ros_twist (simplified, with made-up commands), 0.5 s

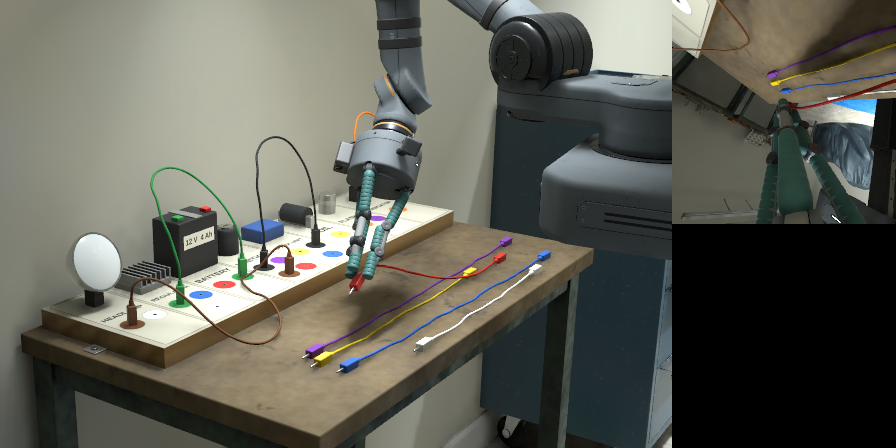R 419 102 103, -11 71 -69, -8 -70 -71, 14. Base. Camera -179 1340 585, 44 -85 -29, -89 -46 1

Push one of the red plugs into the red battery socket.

twist: {linear: {x: 0.152, y: 0.000, z: 0.068}, angular: {x: -0.88, y: -0.01, z: 0.47}}
gripper: {position: 0.000}
cmd_vel: {linear: {x: 0.000, y: 0.000}, angular: {z: 0.000}}
